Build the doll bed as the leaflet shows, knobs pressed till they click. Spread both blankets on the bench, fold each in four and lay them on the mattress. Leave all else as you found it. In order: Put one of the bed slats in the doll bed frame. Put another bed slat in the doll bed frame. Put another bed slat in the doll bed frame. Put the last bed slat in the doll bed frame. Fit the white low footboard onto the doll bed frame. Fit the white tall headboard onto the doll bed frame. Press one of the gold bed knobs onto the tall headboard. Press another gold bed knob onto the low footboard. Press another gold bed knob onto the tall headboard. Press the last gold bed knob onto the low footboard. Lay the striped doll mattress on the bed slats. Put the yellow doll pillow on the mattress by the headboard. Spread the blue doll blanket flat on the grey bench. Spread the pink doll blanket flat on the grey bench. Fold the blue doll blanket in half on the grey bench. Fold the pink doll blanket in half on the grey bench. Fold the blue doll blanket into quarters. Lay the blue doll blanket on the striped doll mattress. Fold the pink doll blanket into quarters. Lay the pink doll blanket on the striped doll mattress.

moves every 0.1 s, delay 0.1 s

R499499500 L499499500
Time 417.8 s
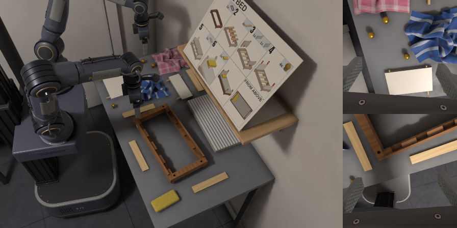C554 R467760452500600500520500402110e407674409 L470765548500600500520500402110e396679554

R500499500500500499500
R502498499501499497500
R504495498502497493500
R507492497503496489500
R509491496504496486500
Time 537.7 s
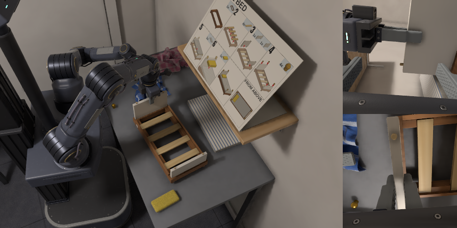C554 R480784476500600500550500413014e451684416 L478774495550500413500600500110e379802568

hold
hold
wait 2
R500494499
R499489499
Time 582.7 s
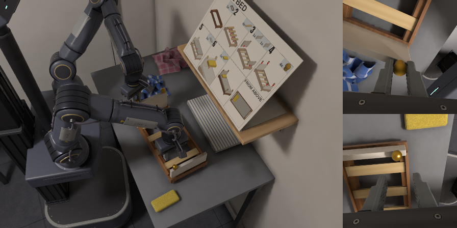C554 R504770399500600500413500451037e435675387 L465775468500600500431500428019e434694536

L499509501
L499510501
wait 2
L498510502500500501500
L498509502
L498507501
L499505501
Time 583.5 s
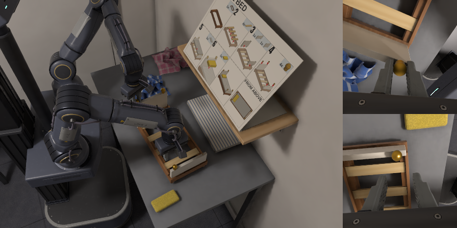C554 R504771399500600500413500451037e435675387 L465775468501600500431500428019e434694536

L499503501
L498501501
L498499501
L498497501
L499496501
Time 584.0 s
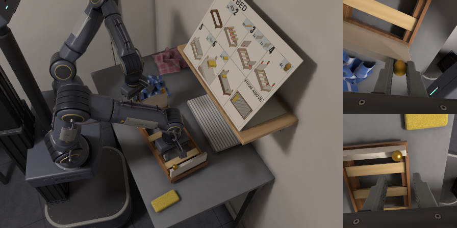C554 R504771399500600500413500451037e435675387 L465775468500600500431500428019e433694536

L499496501
hold
hold
hold
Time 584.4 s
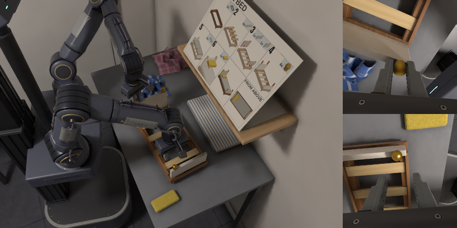C554 R504770399500600500413500451037e435675387 L465774468500600500431500428019e433694536

hold
L499500500
L499501500
L499503501
L499503501
L499503501
L499503500
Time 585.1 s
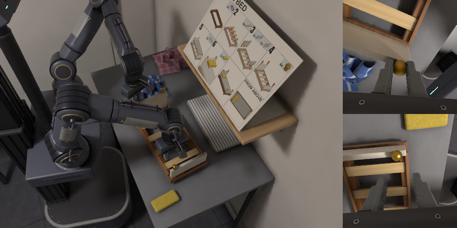C554 R504770399500600500413500451037e435675387 L465775468500600500431500428019e433694536

L499505500
hold
L499506501
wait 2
L499505501
L499504501
L499502501
L499501501
L499500500
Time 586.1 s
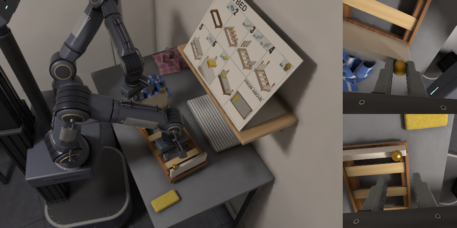C554 R504771399500600500413500451037e435675387 L465775468500600500431500428019e433694536

L499499500
hold
hold
L498499501500500500517
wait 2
L499499500
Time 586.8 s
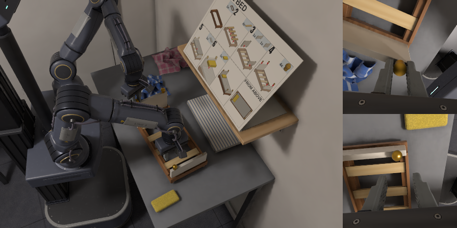C554 R504770399500600500413500451037e435675387 L465775468500600500431500428019e433694536

hold
hold
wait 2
L499494500
L499487501
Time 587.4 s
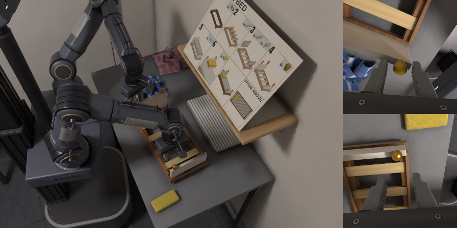C554 R504770399500600500413500451037e435675387 L465775468500600500431500428036e433694536

L497480508
L496478518e479493513
L494483530e472493520
L493492538e468494522
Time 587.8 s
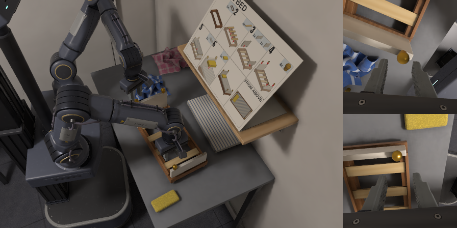C554 R504771399500600500413500451037e435675387 L464767473500600500431500428036e425691540

L492501543500502500500e466494522
L492508544500503500500e467497520
L494513543500503500500e470499518
L495517545500504500500e472501516
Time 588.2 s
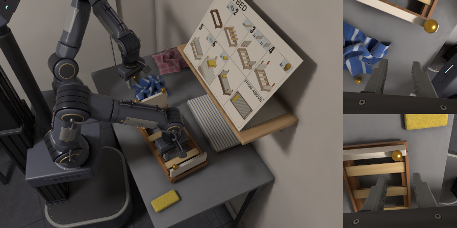C554 R504770399500600500413500451037e435675387 L462768490500600500429500430036e411689548

L495518543501504500500e475502514
L494518543501504500500e477502512
L495518544501504500500e477503512
L495518544500505500500e479504512
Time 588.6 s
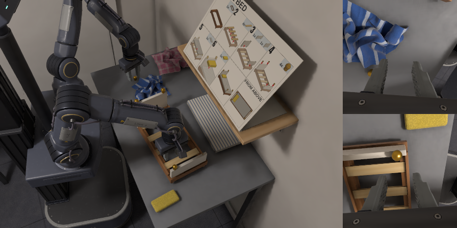C554 R504770399500600500413500451037e435675387 L460776508500600500425500434036e401690553

L495518544500505500500e481505511
L495518543500504500500e483506511
L495522539501505500500e488510513
L495526535501506499500e493514515
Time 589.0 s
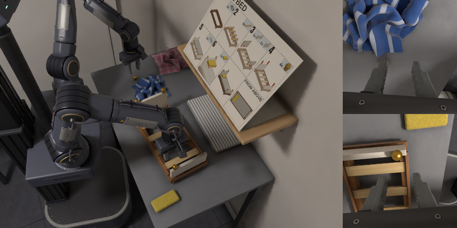C554 R504770399500600500413500451037e435675387 L458784526500600499421499439036e394693558

L495531528500506500500
L496533520500506500500
L497529513501505500500
L498519507501504499500
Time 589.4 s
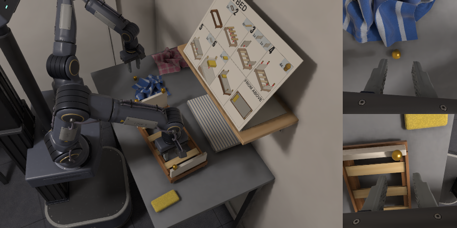C554 R504770399500600500413500451037e435675387 L456797536500600500416499446036e394700565

L499508503
hold
hold
hold
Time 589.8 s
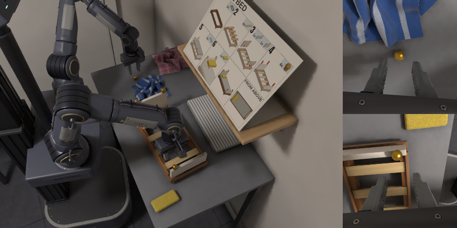C554 R504770399500600500413500451037e435675387 L456800538500600500415500448036e395701565

hold
hold
L500499499
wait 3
L499505500500500500497
L499512500
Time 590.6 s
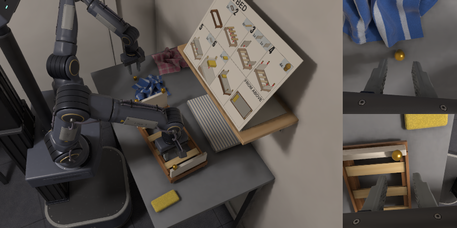C554 R504770399500600500413500451037e435675387 L456800538500600500415500448036e395701565

L499519500
L499522500
L499522501e509516509
L499520500e508516509
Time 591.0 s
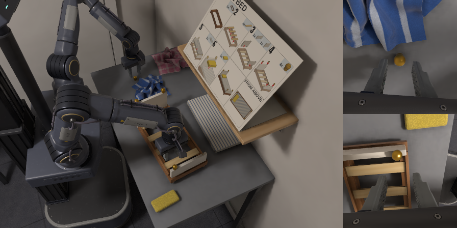C554 R504770399500600500413500451037e435675387 L456808538500600500415500448036e399707569

L499514500
L499508499
L499503499
hold
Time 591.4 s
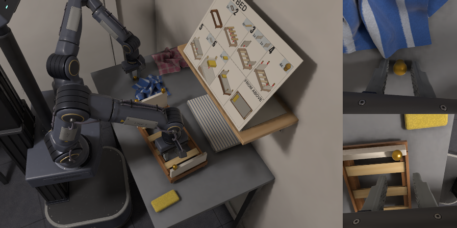C554 R504770399500600500413500451037e435675387 L456814538500600500415500448033e401710570

hold
L499499500500500500467
hold
hold
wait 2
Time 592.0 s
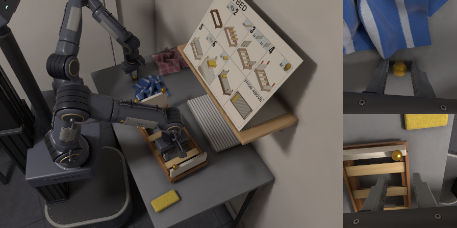C554 R504770399500600500413500451037e435675387 L456814538500600500415500448028e401710570

hold
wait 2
L500493500
L500485500
L500473499
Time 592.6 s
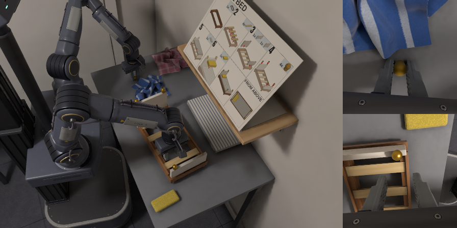C554 R504770399500600500413500451037e435675387 L456812538500600500415500448018e400708569

L500464498500499500500
L501457496500498500500e485477486
L503455494500497500500e486478485
L505455492500495500500e489479484
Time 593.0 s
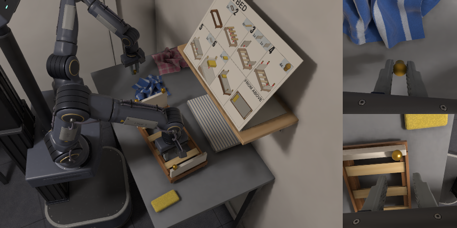C554 R504770399500600500413500451037e435675387 L457797537501600500416501446018e394698563

L507454491500494500500
L507455490500494500500
L507456489499494500500
L507457489500494500500
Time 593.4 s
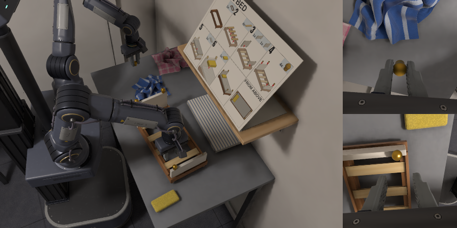C554 R504770399500600500413500451037e435675387 L460779534501600500420501440018e390690555

L506459490500495501500
L504469493500496501500e499494492
L503479495500497500500e499498497
L501491498e500500499
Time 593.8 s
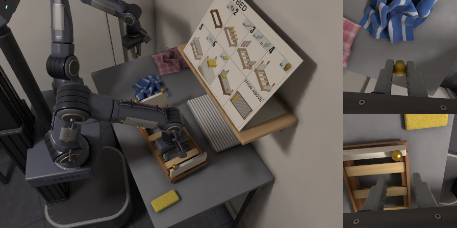C554 R504771399500600500413500451037e435675387 L462765530500600500424500435018e389686551

hold
hold
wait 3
L498500500
hold
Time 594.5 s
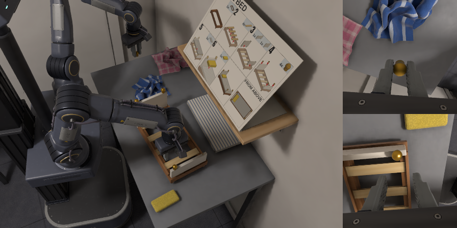C554 R504770399500600500413500451037e435675387 L462763530500600500425500434018e389686551

hold
hold
B501497502
B504487508
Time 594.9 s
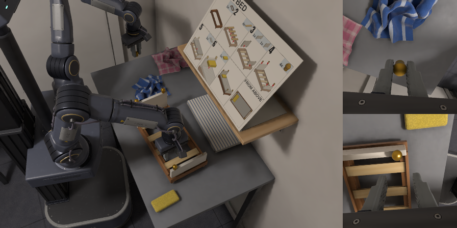C554 R504770399500600500413500451037e435675387 L462763530500600500425500434018e389686551

B508473517
L501499497500500500500 B513459526
B516449532
B519443537
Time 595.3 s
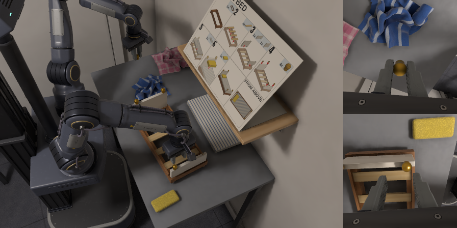C554 R512770395500600500416500446037e443675381 L464763523500600500429500430018e390686543

B520441538
B519442538
B517448534
B514457528
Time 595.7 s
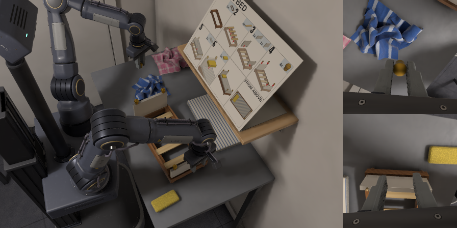C554 R532771387500600500423500436037e467675363 L469763508500600500438500422018e393686517

B510470519
B505483511
hold
hold
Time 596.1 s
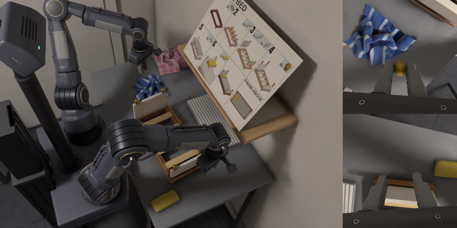C554 R539771385500600500425500433037e474675359 L471763504500600500441500420018e395686509

hold
hold
L500499498
R500501498500498500500 L501499495500499500500
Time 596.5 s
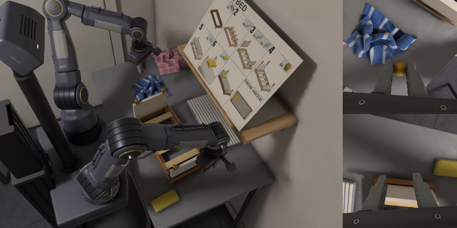C554 R538770385500600500425500433037e474675359 L471763504500600500441500420018e395686510

R501503497500494500504 L502499491
R504507496500489500500 L505500483500498500500
R506510494500486500506 L508500476500496500500
R508512493500483500500 L511499470500495500500
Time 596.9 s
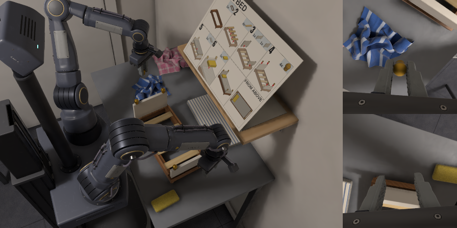C554 R540772384500600500433500426043e475676359 L472763500500600500442500418018e396686510

R508513492500482500503 L511499468500495500500
R508513492500482500500 L511500468500496500500
R507513492500482500500 L511500469500496500500
R507512494501482500500 L511499470500495500500e524506504
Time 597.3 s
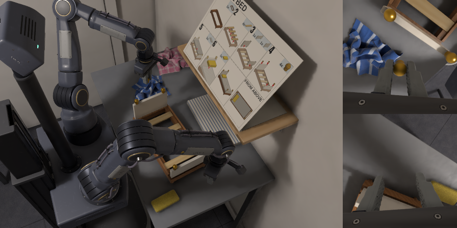C554 R544779381500600500456500410046e481678359 L478763485500600500449500414018e406687511

R508512494501482499503 L511499470500495500500e525506503
R508511498503483499500 L511499469499495500500e526505501
R508510502506484499500 L511499469499495499500e526504498
R507508507509485499500 L511500469500495499500
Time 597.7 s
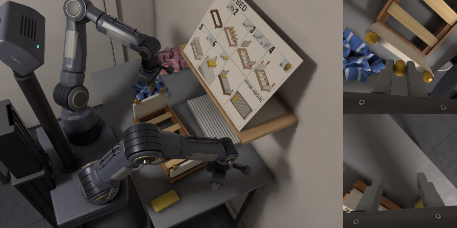C554 R547784380500600505480504402049e485681358 L483763473500600500455500411018e417689511

R507507510510486498500 L511502470500495500500
R507506512511486498500 L512503471500495500500
R507506512512487499500 L513504472500495500500
R507506512512486499500 L513506472500495500500
